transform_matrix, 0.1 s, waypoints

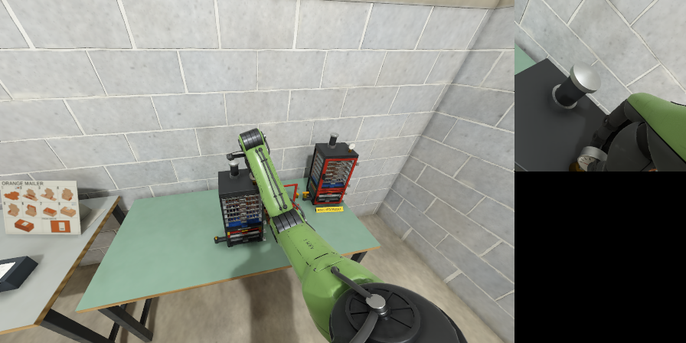R 630 -379 1185, -11 -16 -98, 92 -39 -4, 7, tips 15 35 124, 24 57 125, 7 56 126, -10 38 59. Base. Head -34 35. Camera 123 -50 1616, 68 -46 -57, -57 -82 0
matrix: 0.376 0.920 -0.109 0.630 0.907 -0.389 -0.161 -0.379 -0.190 -0.038 -0.981 1.185; gripper: 0.007; thumb: 0.015 0.035 0.124; index: 0.024 0.057 0.125; middle: 0.007 0.056 0.126; ring: -0.010 0.038 0.059
base: 0.000 0.000 0.000
head: -0.602 0.608

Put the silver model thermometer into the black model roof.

matrix: 0.389 0.917 -0.084 0.631 0.902 -0.398 -0.167 -0.380 -0.187 -0.011 -0.982 1.178; gripper: 0.000; thumb: 0.017 0.052 0.118; index: 0.022 0.048 0.121; middle: 0.006 0.048 0.121
head: -0.596 0.616
